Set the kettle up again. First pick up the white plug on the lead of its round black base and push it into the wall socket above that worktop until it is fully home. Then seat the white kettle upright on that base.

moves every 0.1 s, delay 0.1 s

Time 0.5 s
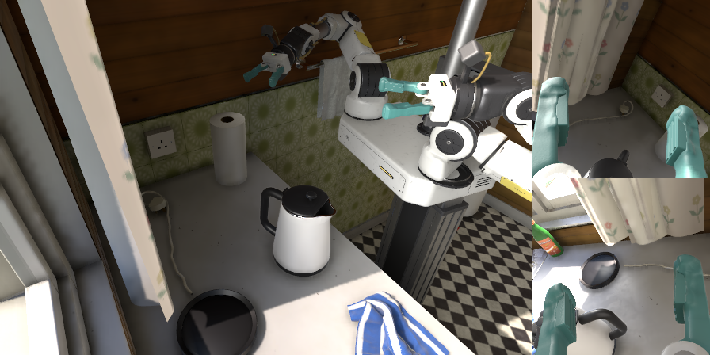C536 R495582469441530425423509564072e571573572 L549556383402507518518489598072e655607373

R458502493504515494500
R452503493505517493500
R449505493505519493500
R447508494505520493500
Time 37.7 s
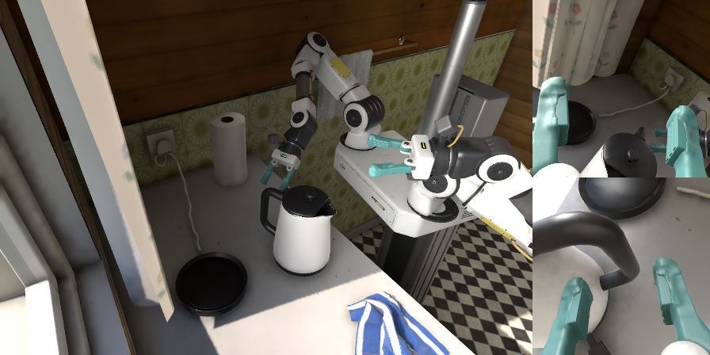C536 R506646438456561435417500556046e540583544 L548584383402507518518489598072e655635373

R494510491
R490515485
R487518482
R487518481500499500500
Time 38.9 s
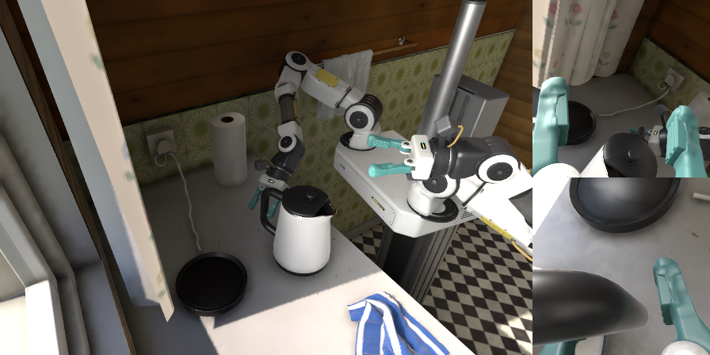C536 R498659426456562434417500555046e525595532 L548584383402507518518489598072e655635373

R500499501500500500460
hold
R501499501500500500460
R501499501500500500480
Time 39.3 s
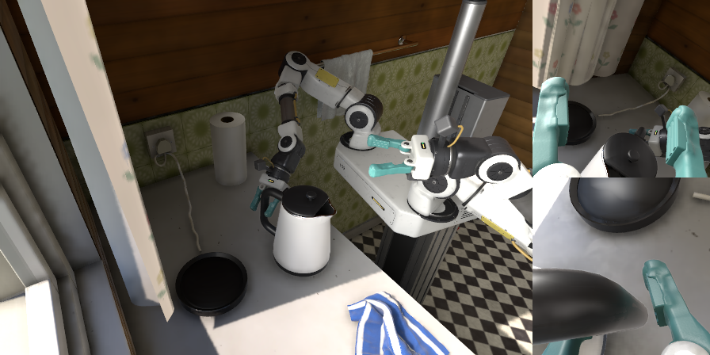C536 R498659426456562434417500555020e525595532 L548584383402507518518489598072e655635373

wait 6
R502498501
hold
hold
hold
R502491500499500499500
R501482500498501498500
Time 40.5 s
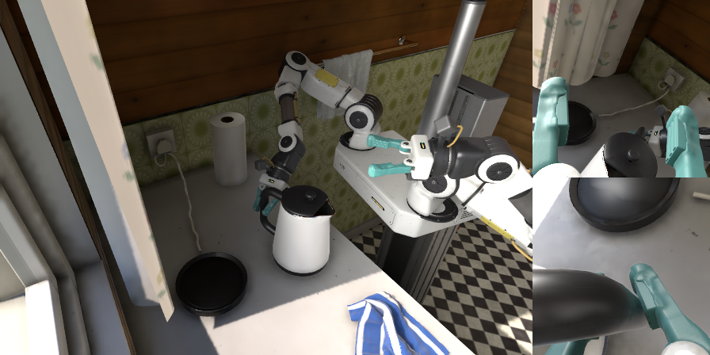C536 R498659426456562435417500556014e525595532 L548584383402507518518489598072e655635373

R499471501497503497500
R497466502496505495500
R492470504496511495500
R487483505497516497500
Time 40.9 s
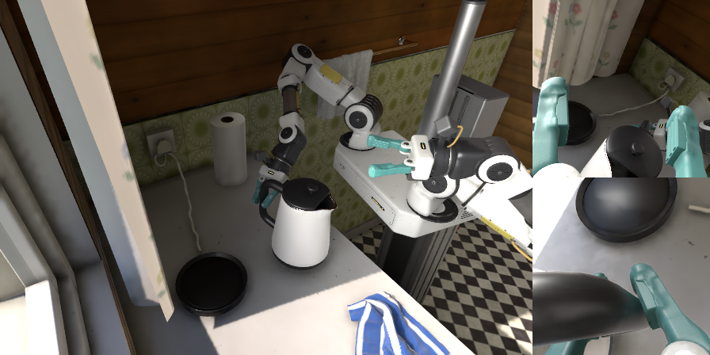C536 R497649426455561435419503558014e529588532 L548584383402507518518489598072e655635373

R484493504498520498500
R483497503498520498500
R484497503498520498500
R486498503498520498500
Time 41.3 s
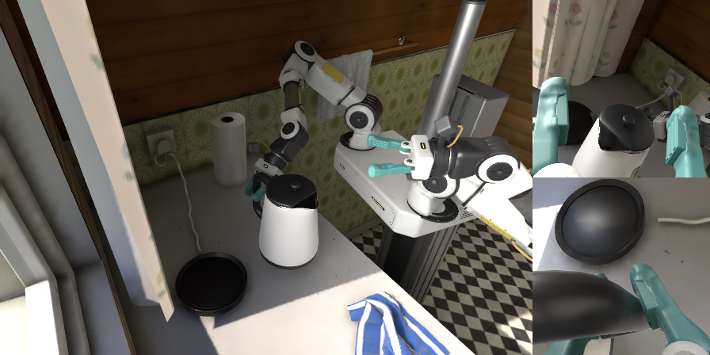C536 R490646427441561447436504577014e529586527 L548584383402507518517489598072e655635373

R488497501498521498500
R488497500497521498500
R488497498497521499500
R489498497497520499500
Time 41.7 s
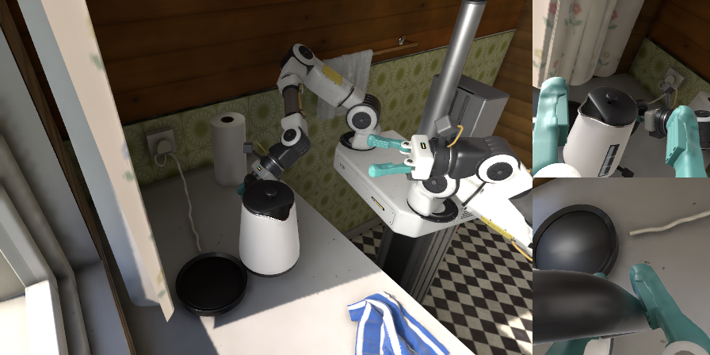C536 R484645427429561466460504592014e526586518 L548584383402507518517489598072e655635373

R490497496497520499500
R490497495497520499500
R490497493497520500500
R491496491497520500500
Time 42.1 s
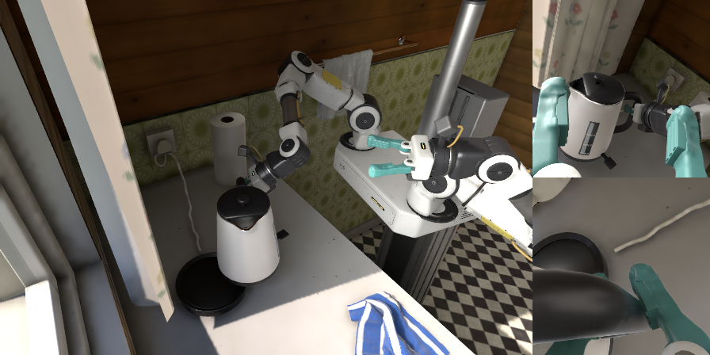C536 R479646425422562488488504599013e524588506 L548584383402507518517489598072e655635373

R492496490496520500500
R492496489496520500500
R492497489497519501500
R493499490497516501500
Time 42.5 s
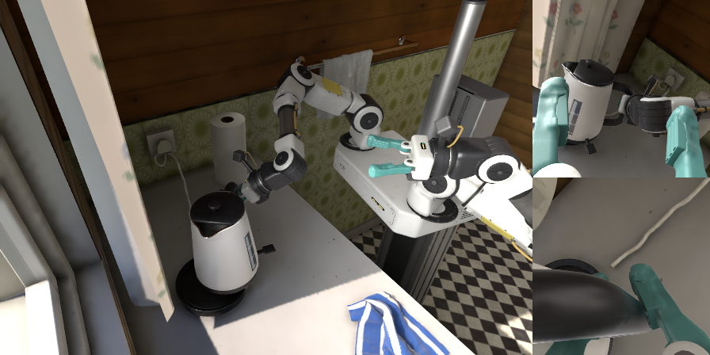C536 R475645421422562510516504599013e524593492 L548584383402507518517489598072e655635373

R496504494497511502500
R498508498
R500506500497502501500
hold
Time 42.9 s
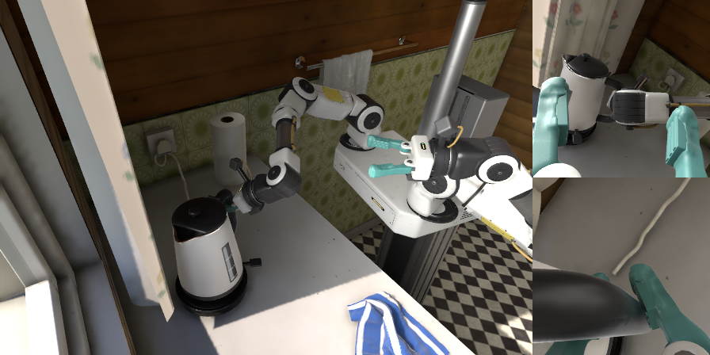C536 R473648418424561523532504595013e525599482 L548584383402507518517489598072e655635373

hold
R502497500496499502500
R501497501495500502500
R501497501
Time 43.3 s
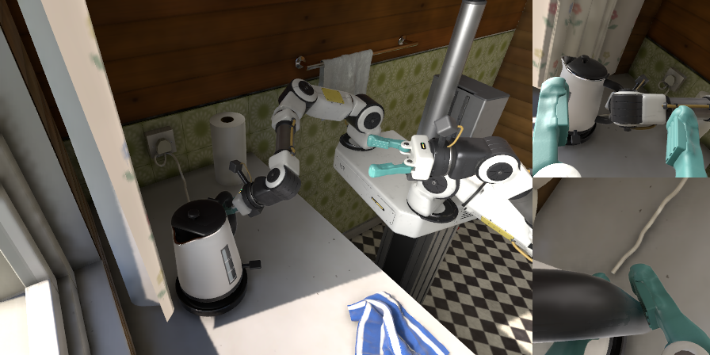C536 R473649418425562523532504595013e525599482 L548584383402507518518489598072e655635373

R501496501496500501500
hold
hold
R503501500498500503500
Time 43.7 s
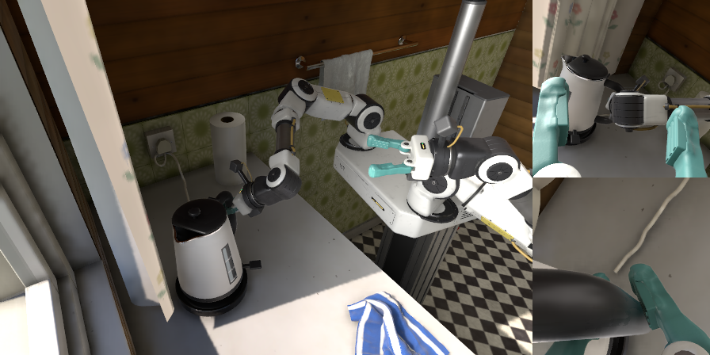C536 R473649418424562522532506595013e524599483 L548584383402507518518489598072e655635373

R504506499499500504500
R504509499499500504500
R503508500
R502506500
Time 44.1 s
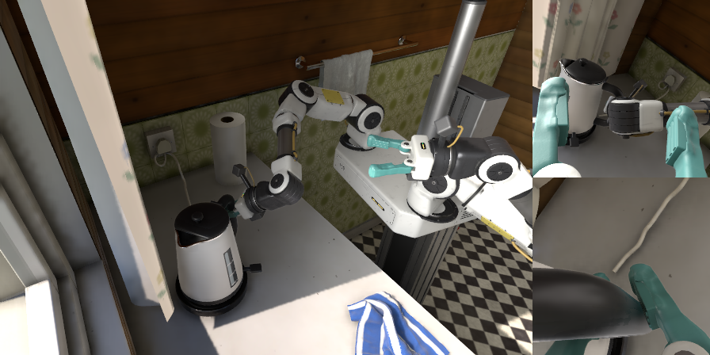C536 R474652417422559523532505595013e525601481 L548584383402507518518489598072e655635373

R501506501500500500531
hold
hold
hold
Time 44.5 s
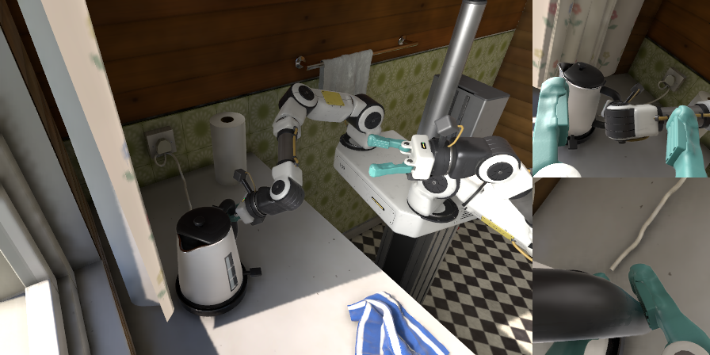C536 R474654417422558524532504595017e525602480 L549583383402507518518489598072e655635373

hold
hold
R502499501
R507495500
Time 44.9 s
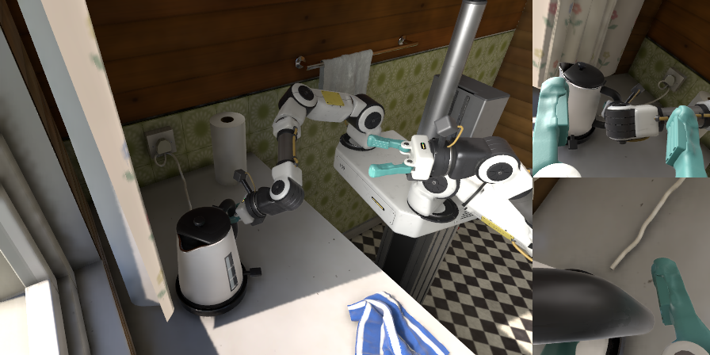C536 R474655417422558523532505595044e524602480 L548584383402507518518489598072e655635373

R512491498
R518486496
R523482495500500500504
R529478496
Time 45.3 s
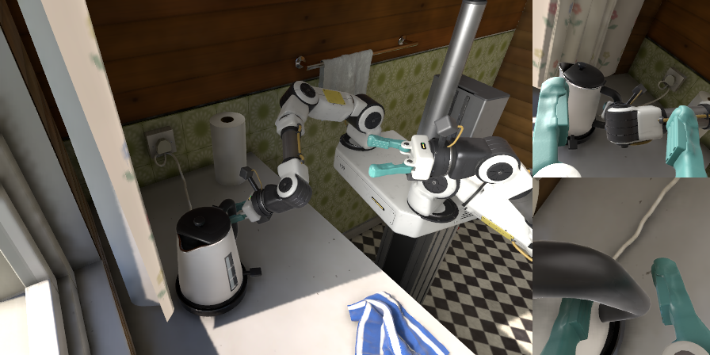C536 R479651416422558523532505595044e525600480 L548584383402507518518489598072e655635373

R532475498500500500515
R536471504e506484504
R538469509500501500510e507481507
R537470512e512474508
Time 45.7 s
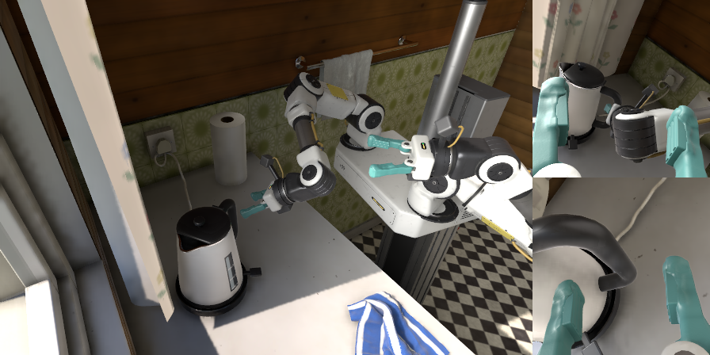C536 R492641415422558523532505595063e528594480 L548584383402507518518489598072e655635373

R533473512501501500503e515473506
R525480510e513479505
R516487507e510486503
R507493505
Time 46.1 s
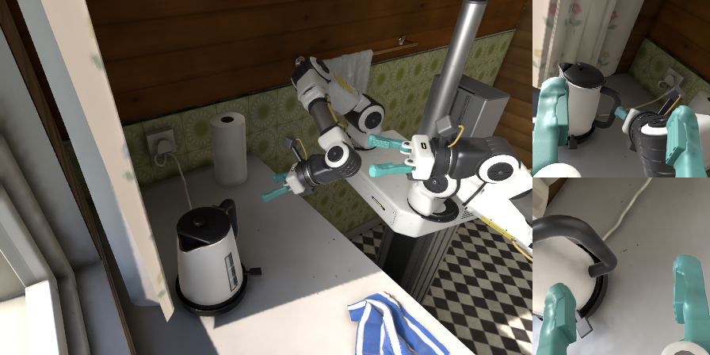C536 R504632419422558523532505595072e533585483 L549584383402507518518489598072e655635373

R503497503
hold
hold
R500499501
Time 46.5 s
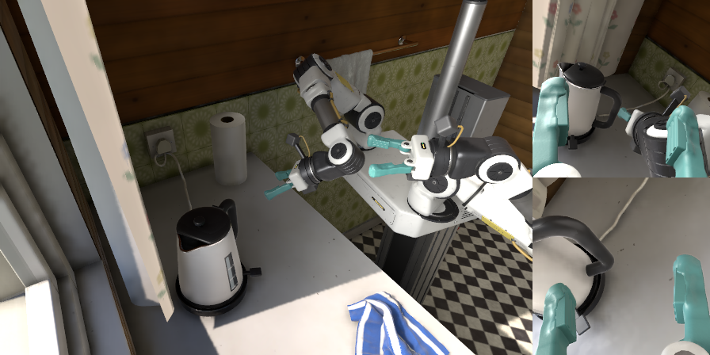C536 R505631420422558524532505595072e534583484 L548584383402507518518489598072e655635373

hold
hold
hold
hold
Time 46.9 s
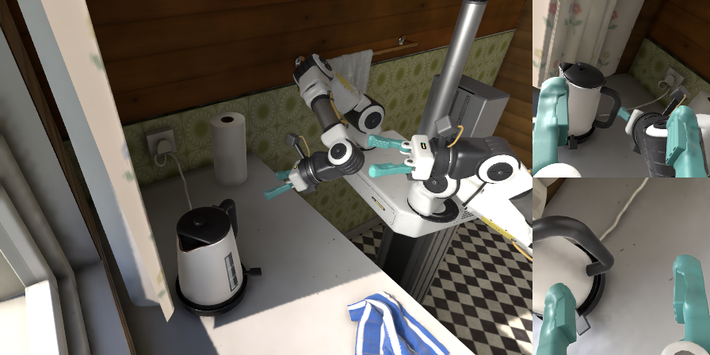C536 R505631419422558524532505594072e534583484 L548584383402507518518489598072e655635373

hold
hold
hold
hold
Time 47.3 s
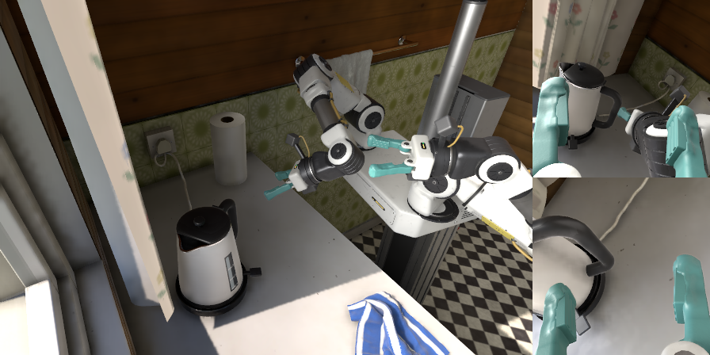C536 R505631419422558524532505594072e534583484 L548584383402507518518489598072e655635373

done
